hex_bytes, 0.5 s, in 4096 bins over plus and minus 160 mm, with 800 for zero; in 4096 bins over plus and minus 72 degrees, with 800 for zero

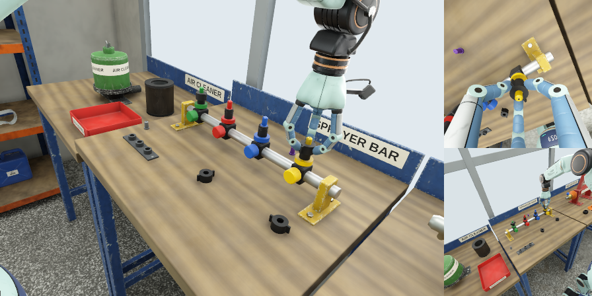R 199 265 499, -1 100 0, -39 0 -92, 25, tips 0 -19 146, 19 9 146, -19 12 146. Base. Camera 395, 4 50 87, 100 -8 0

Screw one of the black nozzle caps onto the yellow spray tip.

7FE7F37F78067FDA3BED67F37828428DF85289671E8648A1800800800
